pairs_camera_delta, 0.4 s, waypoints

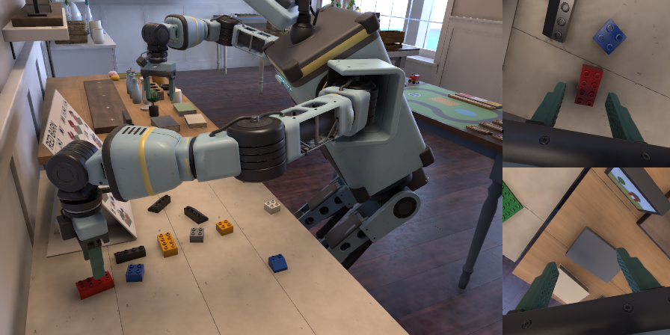R -322 -253 1368, -3 90 43, -98 -11 16, 77. L -304 183 746, -3 90 44, 58 38 -72, 54. Base. Camera 561, 3 -90 -44

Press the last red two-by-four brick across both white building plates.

R: position x=+0 y=+0 z=+0 | L: position x=-4 y=+1 z=-3 rotation rx=-0.4 ry=+0.3 rz=+0.4 | base forward=+0 left=+0 turn_left=+0.0
